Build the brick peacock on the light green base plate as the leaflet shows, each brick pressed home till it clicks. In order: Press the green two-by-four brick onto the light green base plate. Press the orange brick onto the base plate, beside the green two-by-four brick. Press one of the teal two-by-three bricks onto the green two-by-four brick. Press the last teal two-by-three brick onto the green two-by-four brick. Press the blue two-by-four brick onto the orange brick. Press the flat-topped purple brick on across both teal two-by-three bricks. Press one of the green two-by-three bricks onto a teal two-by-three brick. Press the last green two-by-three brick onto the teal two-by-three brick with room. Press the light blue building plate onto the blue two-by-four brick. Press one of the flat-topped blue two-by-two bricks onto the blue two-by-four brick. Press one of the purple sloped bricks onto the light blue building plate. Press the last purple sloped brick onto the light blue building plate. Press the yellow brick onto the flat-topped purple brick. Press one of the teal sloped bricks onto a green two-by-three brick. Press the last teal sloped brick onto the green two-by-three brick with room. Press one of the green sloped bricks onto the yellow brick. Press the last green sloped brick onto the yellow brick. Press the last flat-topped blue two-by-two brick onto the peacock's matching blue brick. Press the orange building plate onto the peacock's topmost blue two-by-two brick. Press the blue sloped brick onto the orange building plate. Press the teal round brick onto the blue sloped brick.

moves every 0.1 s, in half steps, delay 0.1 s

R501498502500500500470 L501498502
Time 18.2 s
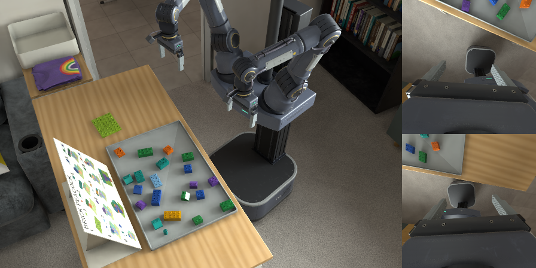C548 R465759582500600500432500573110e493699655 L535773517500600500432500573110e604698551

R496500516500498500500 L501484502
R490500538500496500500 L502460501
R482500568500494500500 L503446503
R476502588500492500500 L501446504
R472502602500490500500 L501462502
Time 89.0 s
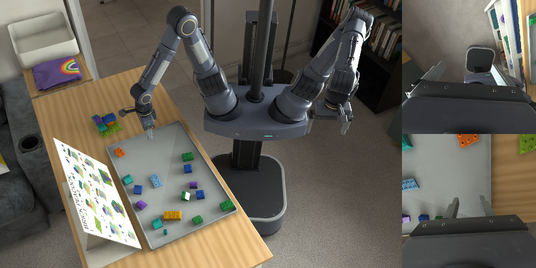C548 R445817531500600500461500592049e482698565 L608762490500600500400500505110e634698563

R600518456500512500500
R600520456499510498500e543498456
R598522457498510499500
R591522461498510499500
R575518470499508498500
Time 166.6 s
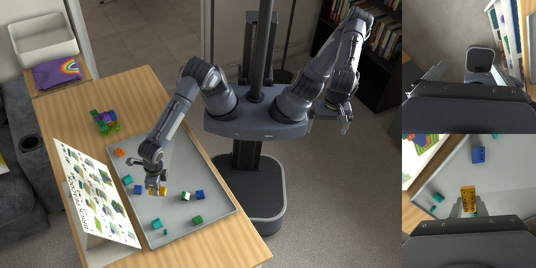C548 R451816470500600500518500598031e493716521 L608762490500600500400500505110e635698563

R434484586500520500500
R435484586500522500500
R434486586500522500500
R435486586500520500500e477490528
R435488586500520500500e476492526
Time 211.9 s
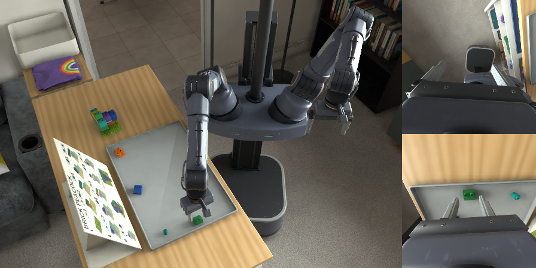C548 R495828441500600500414500449049e496730508 L608762490500600500400500505110e635698563

R499524502
R499512502
hold
hold
R499498502498500501460
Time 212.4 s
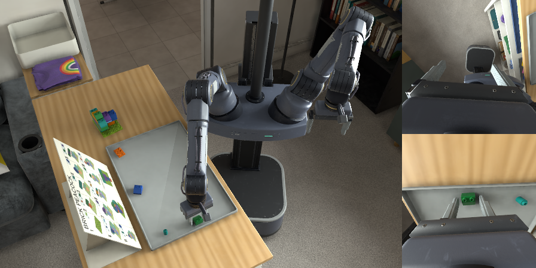C548 R495833441500600500414500449049e496731507 L608762490500600500400500505110e635698563

R499498502498500501460
R501498502500500500460
R501498502500500500460
hold
hold
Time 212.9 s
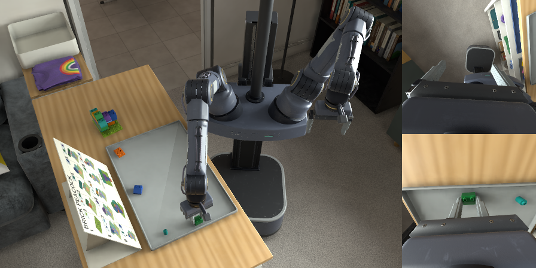C548 R495832441500600500414500449031e496731507 L608762490500600500400500505110e635698563

hold
R501500502
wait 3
R501502502
hold
hold
R499476504
R496452507
R480444525
R460454543
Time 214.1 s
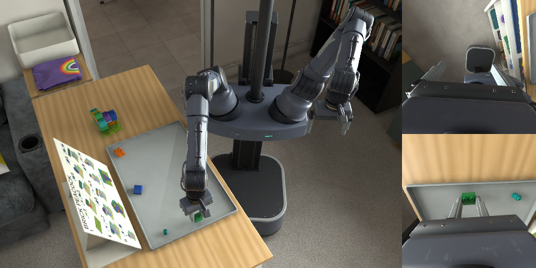C548 R492824444500600499414499449031e495726511 L608762489500600500400500505110e635698563

R441464563
R429472577502498499500
R423474585
R424474583500498500500
R423476585
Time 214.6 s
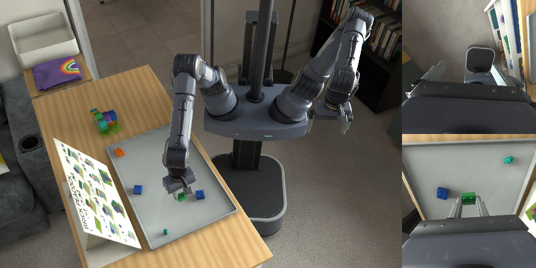C548 R475817462500600500415500448031e484714526 L608762490500600500400500505110e635698563

R423478585
R424480583
R424480583502498499500
R423480585
R425482585
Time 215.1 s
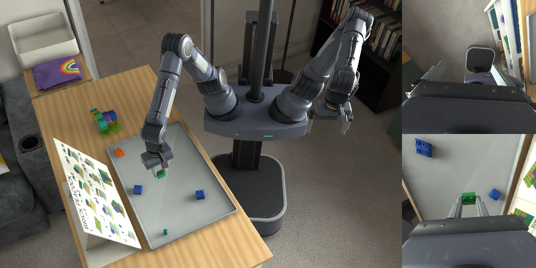C548 R453812484500600500416500447031e475707543 L608762490500600500400500505110e635698563

R425482585
R423482585500498500500
R423484585
R424486583501498502500
R421488586
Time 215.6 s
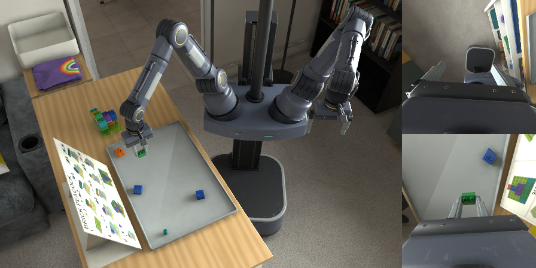C548 R432808506500600500416500445031e471704557 L608762490500600500400500505110e634698563

R425488585
R423488585
R423490585500498500500
R421492588
R423492587
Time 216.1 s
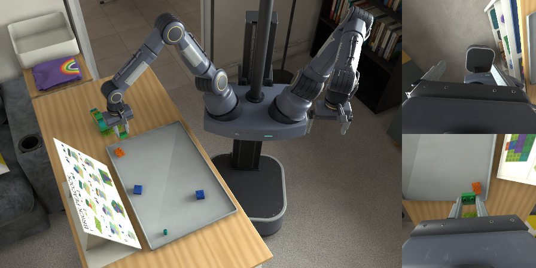C548 R409805531500600500417500445031e468704562 L608762489500600500400500505110e634698563

R423492585
R423494585501498502500
R423496587
R423498587
R426498582500498500500
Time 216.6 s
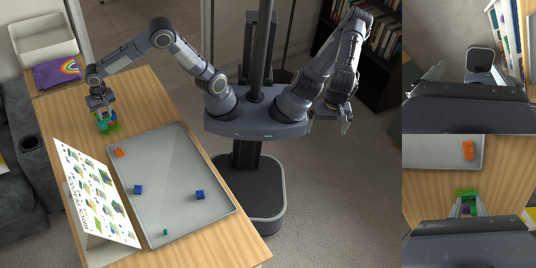C548 R388804553500600500417500444031e459710562 L608762490500600500400500505110e634698563

R431500577
R450508556
R471514536e476526495
R489510518
hold
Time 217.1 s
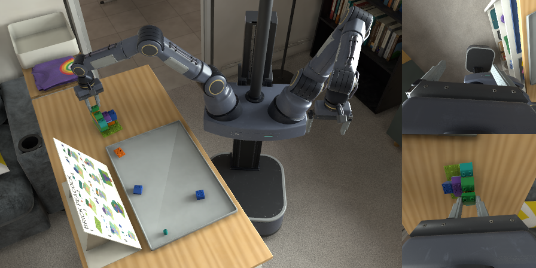C548 R378807564500600500418500443031e450718561 L607762490500600500400500505110e634698563

R502498501
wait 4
R502496501
hold
hold
R502498501
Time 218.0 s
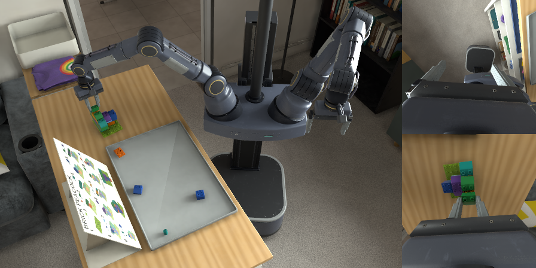C548 R378807564500600500418500443031e450718561 L607762490500600500400500505110e634698563

hold
R502500501
R502504501
R502508501
R502512501
R502512501
R504512501
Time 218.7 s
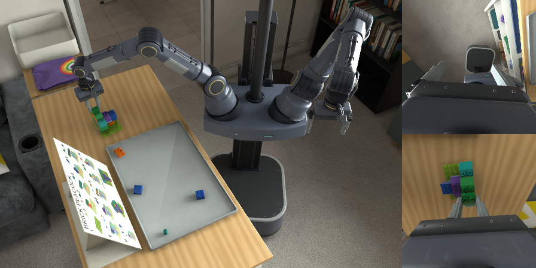C548 R378809564500600500418500443031e449718561 L607762490500600500400500505110e634698563

R504510499
R504508499
R502504499
R502502501
R502502501
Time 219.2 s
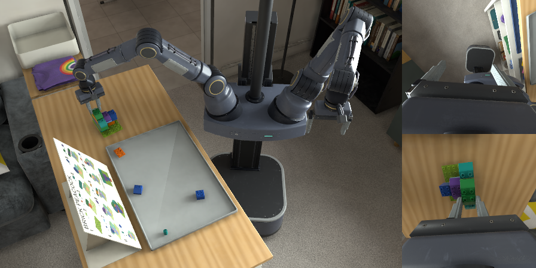C548 R378812563500600500418500443031e448719561 L607762490500600500400500505110e634698563

R502504501
R502506501
R502508501
R502514501
R502520501
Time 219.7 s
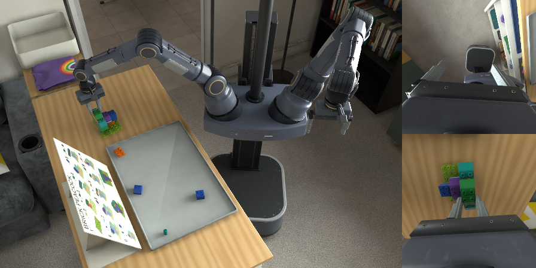C548 R378813563500600500418500443031e448719561 L608762490500600500400500505110e634698563

R502520501
hold
hold
R502508501
R502502501500500500512
R502500501
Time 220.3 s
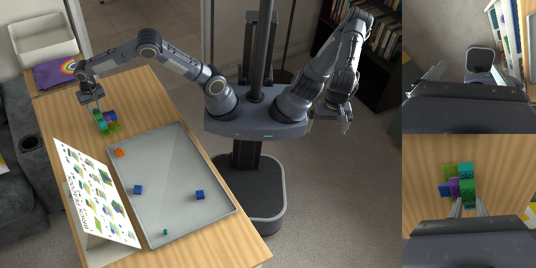C548 R378813563500600500418500443031e448719561 L608762490500600500400500505110e634698563

hold
hold
hold
hold
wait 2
R506476500500500500506
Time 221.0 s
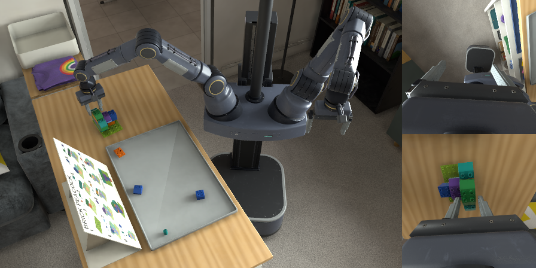C548 R378813563500600500418500443043e448719561 L607762490500600500400500505110e634698563

R513458494
R529460479500502500500
R549478463500506500500
R569488444500508500500
R581496437500508500500
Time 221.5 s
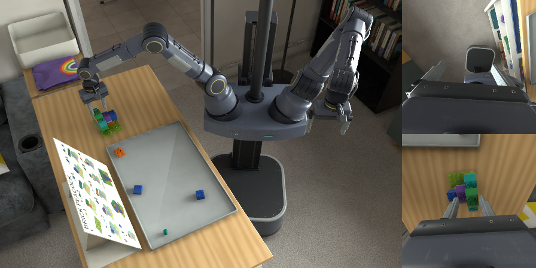C548 R390806553500600500416500447049e457711561 L608762490500600500400500505110e634698563

R585500433500508500500
R587502433499508498500
R587502433499508498500
R587504433500510500500
R585506433500510500500
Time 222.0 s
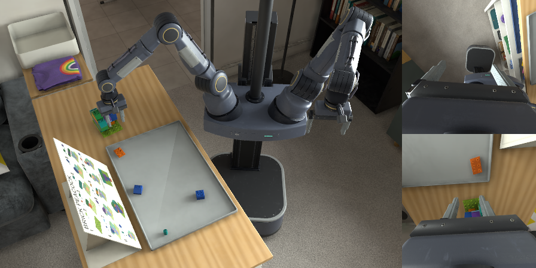C548 R413808535500600500411500454049e469703564 L608762490500600500400500505110e634698563

R585506433499508498500
R585508433499508498500
R587508433498510501500
R585510433498510501500
R583512434500508500500
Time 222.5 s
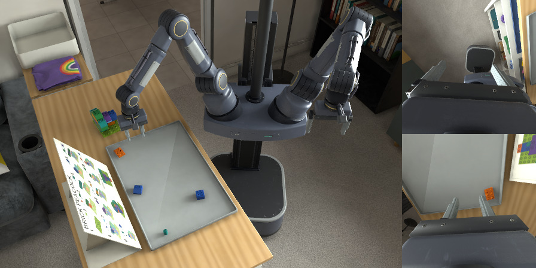C548 R436810517499600500408499461049e473701565 L608762490500600500400500505110e634698563

R585514433499508498500
R587514433499510498500
R585514433499510498500
R585516433500508500500
R583516434500508500500
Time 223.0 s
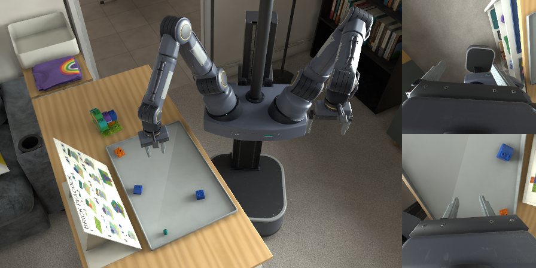C548 R456814501500600500405500468049e476702555 L608762489500600500400500505110e634698563

R583518434498508501500
R581520435498508499500e530512437
R583520434499508498500e535514434
R583520434500510500500
R581522437500510500500
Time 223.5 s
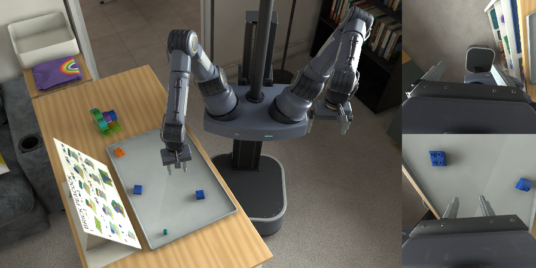C548 R479820483500600500403500476049e484706538 L608762489500600500400500505110e634698563

R580522439498508501500
R574522441498506499500
R559518453499506498500
R539512470500504500500
R522506483
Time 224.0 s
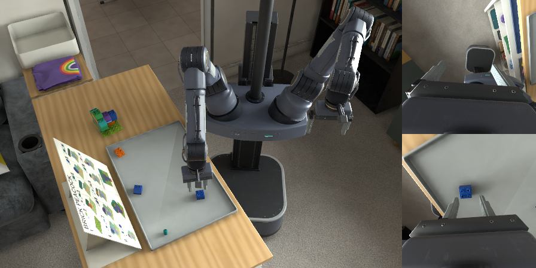C548 R497826468500600500402500481049e493712525 L608762489500600500400500505110e635698563

hold
hold
hold
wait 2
R497500503
hold
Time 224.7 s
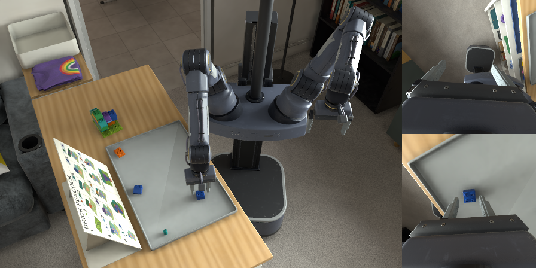C548 R497826468500600500402500481049e494713524 L608762490500600500400500505110e635698563

hold
hold
R499514502
R499528502
R501532502
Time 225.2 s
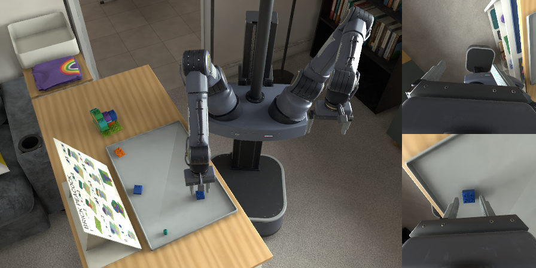C548 R497829468500600500402500481049e494714523 L608762490500600500400500505110e635698563

R501524502
R501512504
hold
hold
R498498501500502500460
R498500501500502500460
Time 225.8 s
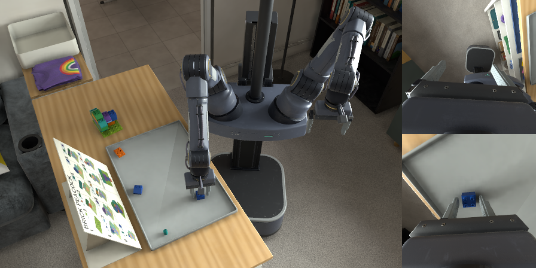C548 R497832468500600500402500481049e494715521 L608762490500600500400500505110e635698563

R500500500500500500460
R501498502500500500460
R501498502500500500469
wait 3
R501500502
hold
hold
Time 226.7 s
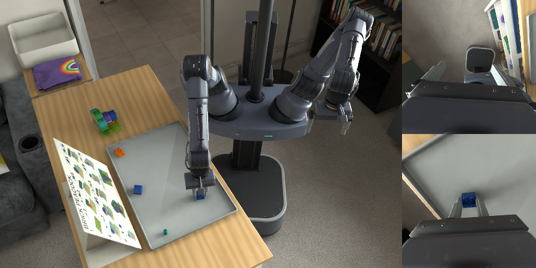C548 R497833468500600500402500482031e494716521 L608762490500600500400500505110e635698563

R497474503
R494450508
R480444523498506501500
R462456542500514500500
R441466561500520500500
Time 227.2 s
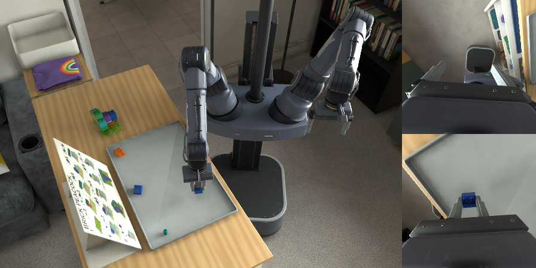C548 R492823473500600500401500487031e491709529 L608762490500600500400500505110e635698563

R426474574500524500500
R421478579500524500500
R420478582502526499500
R424480581502526499500
R420482582500526500500
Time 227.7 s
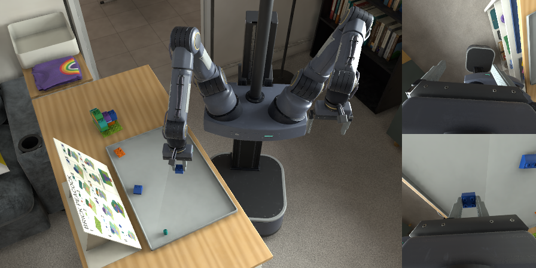C548 R469816495500600500401500513031e482702547 L608762489500600500400500505110e634698563

R422482581500524500500
R424484581501524502500
R422486581501526502500
R420486582500526500500
R421488579502526499500
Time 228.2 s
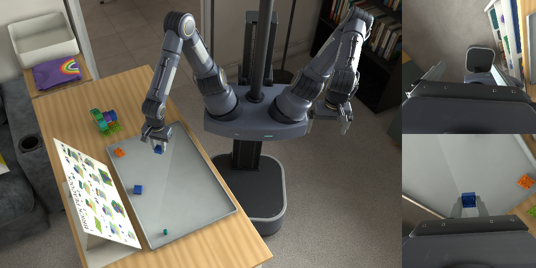C548 R448812516500600499406501535031e477700564 L608762490500600500400500505110e634698563

R420490582502526499500
R420490582501526502500
R422492581501526502500
R422494581500526500500
R418496582500526500500
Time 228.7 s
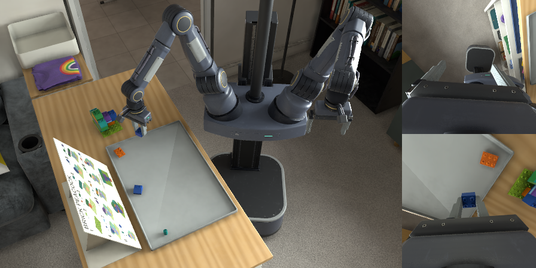C548 R428811536501600500417501555031e476700569 L608762490500600500400500505110e634698563

R421496579501526502500
R420498582501526502500
R422500583500526500500
R420502584500526500500
R424502576501524502500
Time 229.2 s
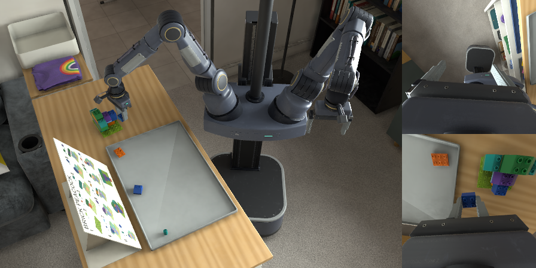C548 R404811559501600500434501575031e468704562 L608762490500600500400500505110e634698563

R432502572501522502500
R448502557500518500500
R467502537500512500500
R484500517
hold
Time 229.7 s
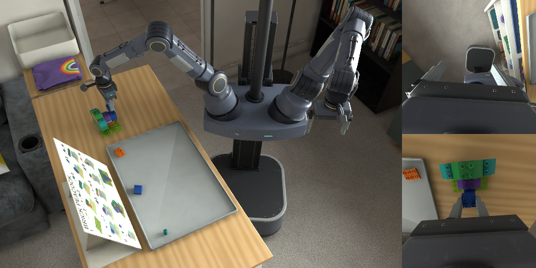C548 R393811569500600500443500582031e459711559 L607762490500600500400500505110e634698563

hold
hold
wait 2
R504498501
hold
hold
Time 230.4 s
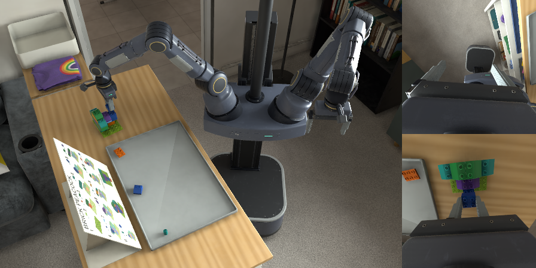C548 R394811569500600500443500582031e459711559 L608762490500600500400500505110e634698563

R502498501
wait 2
R501502502
R501508504
R503510503
R502510501
R500508500
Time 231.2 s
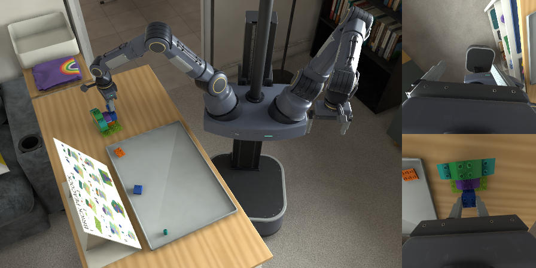C548 R394814569500600500443500582031e458711558 L608762490500600500400500505110e634698563

R501508502
R501508502
R502510501
R502508501
R502504501
